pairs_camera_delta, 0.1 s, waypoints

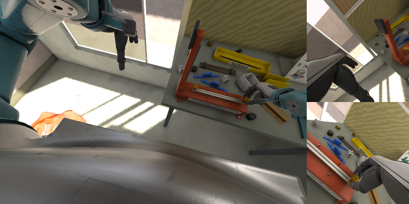R 434 -11 527, 0 43 90, 31 -86 41, 18, tips 16 31 124, 24 65 125, 6 63 125. L -77 -155 354, 0 43 90, -24 88 -42, 96, tips 15 12 123, 21 -106 124, 4 -106 125. Base. Camera 1359, 0 -43 -90

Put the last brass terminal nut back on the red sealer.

R: position x=+0 y=+1 z=+2 rotation rx=-0.3 ry=+0.6 rz=+0.4 grip=-14 thumb thumb_x=+1 thumb_y=+8 thumb_z=-2 index index_x=+0 index_y=-2 index_z=-1 middle middle_x=+0 middle_y=-5 middle_z=-2 | L: position x=+0 y=+0 z=+0 | base forward=+0 left=+0 turn_left=+0.0
